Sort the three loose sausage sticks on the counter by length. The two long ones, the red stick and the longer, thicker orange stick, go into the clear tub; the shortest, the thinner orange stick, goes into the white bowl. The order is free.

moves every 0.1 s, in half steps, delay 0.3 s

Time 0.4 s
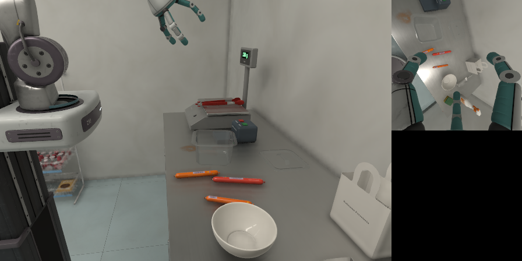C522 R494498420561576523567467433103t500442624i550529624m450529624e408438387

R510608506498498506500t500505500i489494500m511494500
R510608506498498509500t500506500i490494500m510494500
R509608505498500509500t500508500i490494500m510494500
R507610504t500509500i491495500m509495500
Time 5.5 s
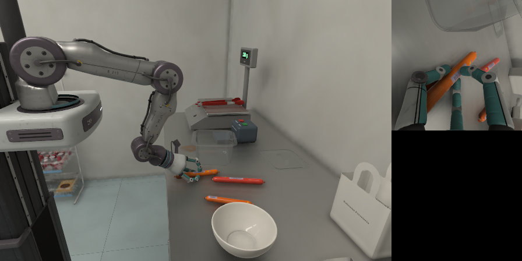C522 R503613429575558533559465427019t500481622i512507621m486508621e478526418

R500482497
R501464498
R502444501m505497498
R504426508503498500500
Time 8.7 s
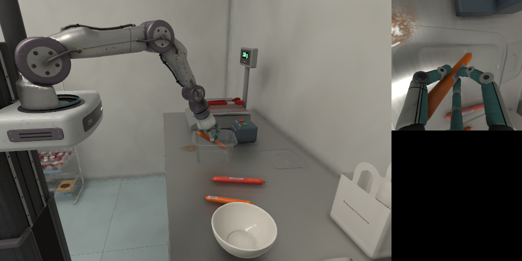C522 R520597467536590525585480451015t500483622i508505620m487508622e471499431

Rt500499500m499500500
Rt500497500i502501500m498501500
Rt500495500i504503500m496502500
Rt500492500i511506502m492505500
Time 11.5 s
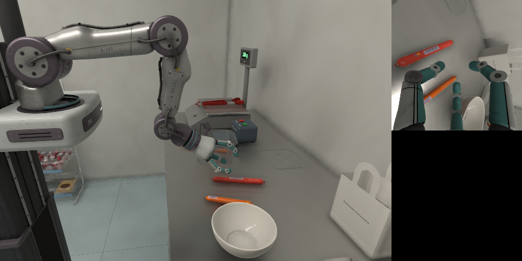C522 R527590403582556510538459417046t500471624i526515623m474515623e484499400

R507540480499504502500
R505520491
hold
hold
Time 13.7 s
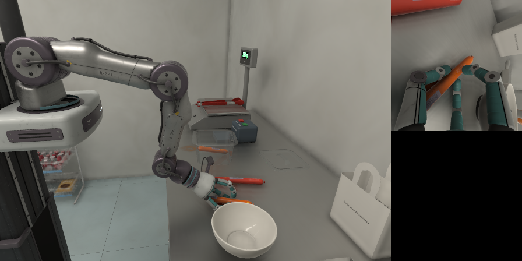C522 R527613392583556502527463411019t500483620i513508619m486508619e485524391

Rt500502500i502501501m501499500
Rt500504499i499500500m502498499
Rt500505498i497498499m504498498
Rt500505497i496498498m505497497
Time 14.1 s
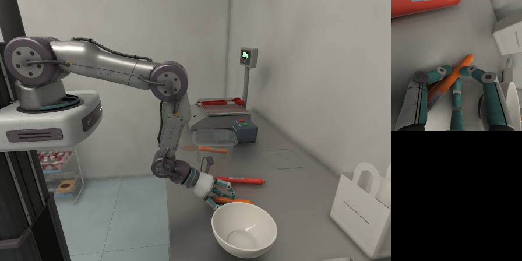C522 R526613392583556502526465410017t500483622i511507620m487508621e485524391

Rt500506497i496498498m506496497
hold
Rt500508498i496498499m508495497
hold
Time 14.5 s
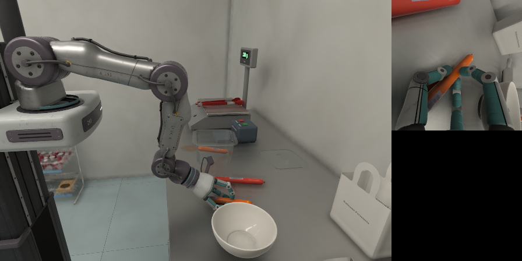C522 R526613392583556502526465410015t500484621i510506619m487507620e485524391

R498496499t500508497
R500486497
R501468496t500506497i501500500m507496496
R500450494t500504498i503502501m505497497
R499434489500502500500
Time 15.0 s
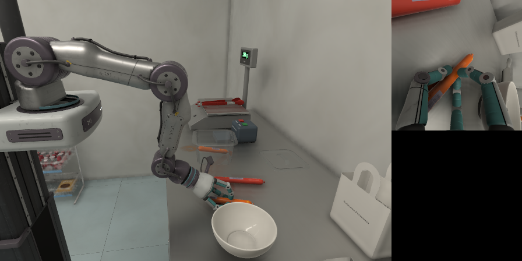C522 R526613392583556502526465410012t500484622i507504619m487507621e485524391

R498420477500504500500t500503499i503502502m503498499
R498420456497508500500i503502502m502498499
R495432431496514502500i501500500m504497498
R493442415495518503500t500505498i499499499m506496497
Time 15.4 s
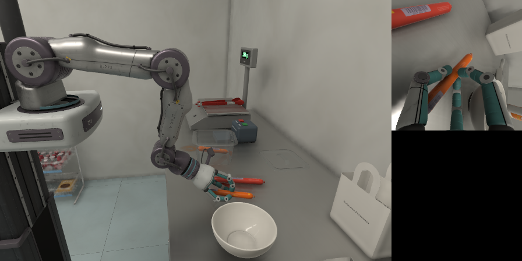C522 R526603391583556501525465410014t500484622i508505619m487507621e486514390

R489448407495518506500t500506497i497498498m507495496
R485458409496520507500t500507497i496498498m508495495
R485472415496518507500t500508497i496498498m509494495
R487486429498516506500
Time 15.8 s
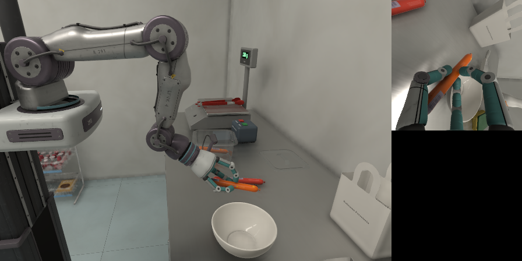C522 R526590381582557494519463409016t500484622i510506620m487508621e484499382

R488498446500512503500t500504498i502501501m505497497
R493502465500508500500t500501499i506503503m502499499
R497502482
hold
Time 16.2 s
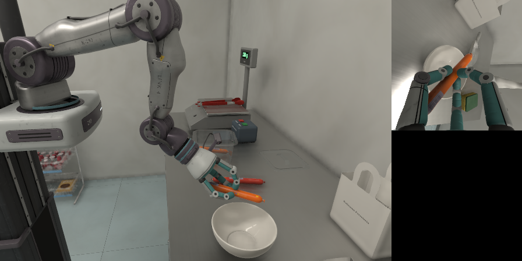C522 R523582361577561481508461408012t500485622i507504618m487507621e481490372

R498498499500500500500t500504499i500500501m503498499
hold
R501504498502500504500
R505514497504502511500
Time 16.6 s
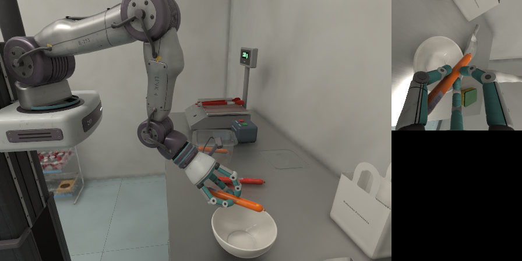C522 R522583357576561478505461408017t500483622i512507621m487508621e480491369

R509524495507502519500i499500499m505497498
R512532495509502523500
R514538496511502527500t500504499i499499499m506497498
R514542496511504530500t500505498i498499499m507496497
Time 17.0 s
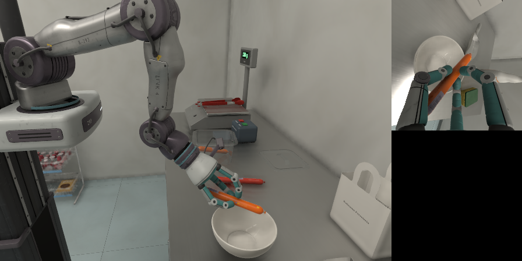C522 R522584357573564479506462408016t500484622i511506621m486508622e480490369

R514542496509504526500t500507497i497498498m508496496
R508538496507502519500i496498498m509495495
R504532498504500511500t500508497i496498498m510494495
R500522500502500504500t500507497i498499499m509495495
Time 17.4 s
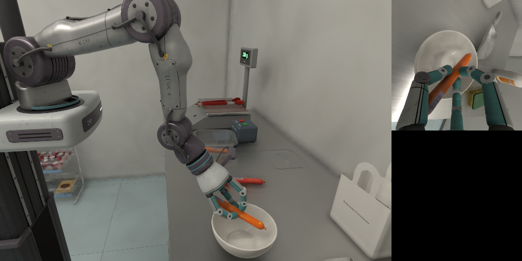C522 R525591356562577482510470405015t500484622i510506620m487508622e480492369

R500512500502500501500t500504499i500500501m504498498
R498506499t500500499i501501500m499500500
Rt500498500i503502501m498501500
R498500499500500500500t500496500i505503501m497502500
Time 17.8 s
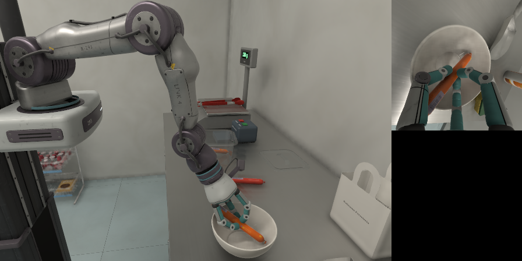C522 R527600356551584485512476404012t500485622i506504618m487507621e481497369

Rt500491500i511506502m492504500
Rt500491500i511507503m492505501
Ri510506502
Ri507504502
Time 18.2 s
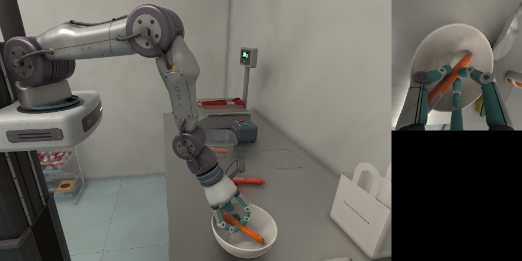C522 R527600355551585485512476404016t500483622i508505619m485508622e482498369

Rt500499501
Ri503502501
hold
hold
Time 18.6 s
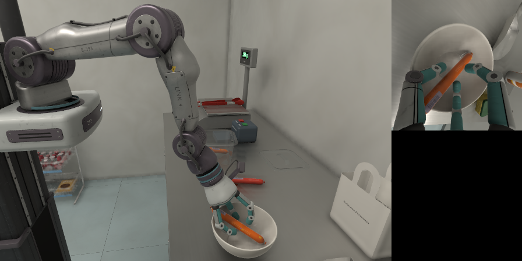C522 R527601356551585485512476404037t500474623i520512622m478513623e482498369

hold
hold
R497498500
R496500502
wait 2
R498498499
hold
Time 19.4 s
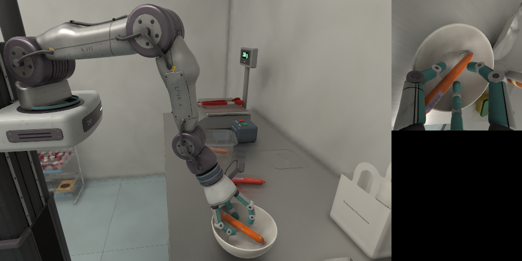C522 R526601356551585485512476404040t500473623i523513623m477513623e482497369

R497488500
R496468505500498497500
R499450520498494493500t500497500i503502501m497502501
R504440542496488483500
R514450567493482471500i502501500
R525472591492476462500
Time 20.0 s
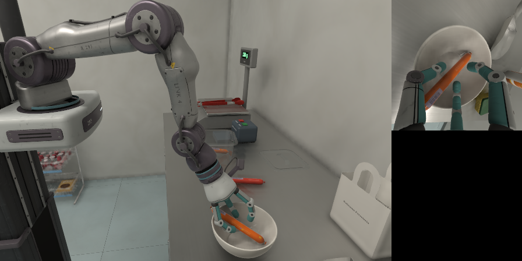C522 R526598356551584485512476404040t500473623i523513623m477513623e481495369

R529494605494472461500
R525506610495470465500
R521510612498470472500
R516514612498472480500
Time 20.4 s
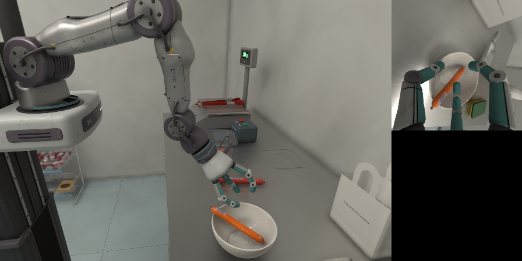C522 R530588369568573489519468407046t500470623i525515623m475515624e482490377

R511518611499472486500
R507522610499472492500
R506530602500476497500
R506542586500480500500
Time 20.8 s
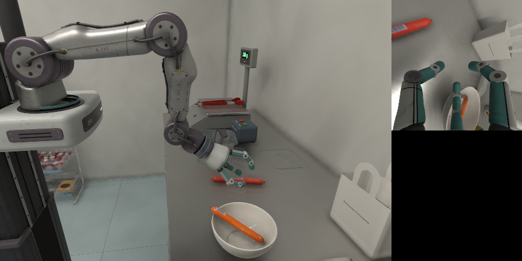C522 R536589393582557502530460413046t500470623i525515623m474515624e485500391

R507544560500486500500
R509540533500492500500
R507528514500496500500
R502512504
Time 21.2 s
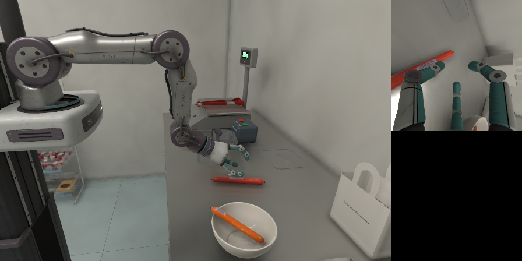C522 R538596414582555516543458420046t500470623i525515623m474515624e484508403

hold
R497500497
hold
R497504497
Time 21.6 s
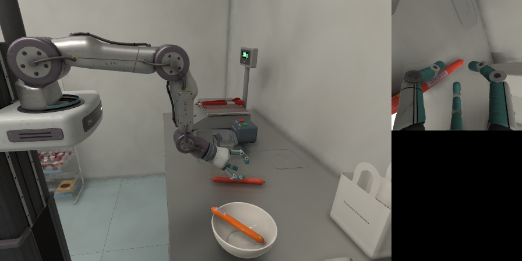C522 R540602419582554519546458422046t500470623i525515623m474515624e484515406

R497514497
R497524497
R498530496
R497530497
